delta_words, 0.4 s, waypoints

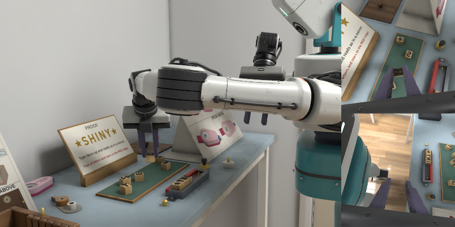R 244 211 1034, -24 87 -44, -88 0 48, 40. L -69 305 1044, 1 86 50, 100 1 -3, 25. Base. Camera 391, 0 18 98, 100 3 0

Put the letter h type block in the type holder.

R right 0 L right 82 down 4 near 43 cw 22 close 25 B500500500
